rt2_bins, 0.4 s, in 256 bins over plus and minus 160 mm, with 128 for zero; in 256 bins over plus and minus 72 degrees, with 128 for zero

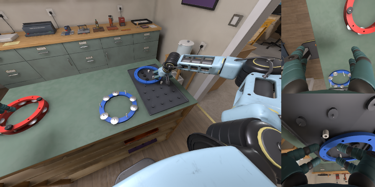R 553 -415 44, 46 -14 -88, 30 95 1, 35, tips 19 -26 110, 19 25 110, -19 26 110, -19 -26 110. L 437 342 199, 0 0 -100, 98 -21 0, 112, tips 19 66 131, 19 -66 131, -19 -66 131, -19 66 131. Base. Head -26 49. Camera 123 -35 498, 59 -29 -76, -44 -90 0

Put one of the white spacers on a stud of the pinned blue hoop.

0 128 128 128 128 128 128 175 128 128 128 128 128 128 128 128 128 128 128 128 128 128 128 128 128 128 0 128 128 128 128 128 128 128 128 128 128 128 128 128 128 128 128 128
